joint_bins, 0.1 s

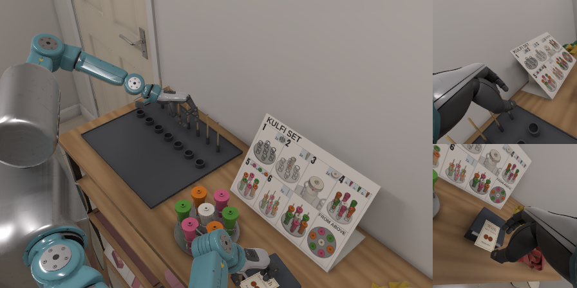R joints 98 76 -99 131 50 -71 74, 444 -319 150, 0 0 -100, 98 -19 0, 55, tips 15 12 124, 21 82 125, 4 82 126. L joints 125 63 -139 105 142 0 -22, 563 251 197, 26 -47 -85, -89 24 -40, 15, tips 15 -26 125, 16 -68 125, 6 -44 75. Torso joints 337. Base. Camera 99 -749 1083, 37 65 -67, 87 -49 1

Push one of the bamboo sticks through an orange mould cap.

128 128 128 128 128 128 128 148 128 128 128 128 128 128 128 128 128 132 124 122 126 129 130 129 40 128 128 128 128 128 128 128 128 128 128 128 128 128
